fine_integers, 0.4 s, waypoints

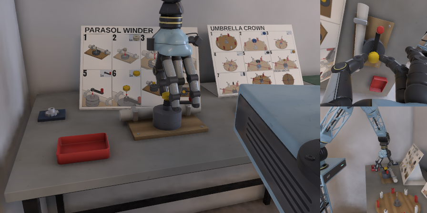R 516 327 895, 0 0 -100, -89 -45 0, 28, tips 0 -27 175, 30 95 176, 0 24 178, -30 95 176. Camera -230 354 1139, 93 -1 -36, 0 -100 2
51627,32748,89498,-26741,16443,-7,2775,0,-2717,17544,3034,9493,17600,0,2388,17783,-3034,9498,17596

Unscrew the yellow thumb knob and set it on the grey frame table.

51644,32747,89584,-29219,11520,-6,2797,0,-2824,17544,3034,9457,17616,0,2497,17784,-3034,9463,17611
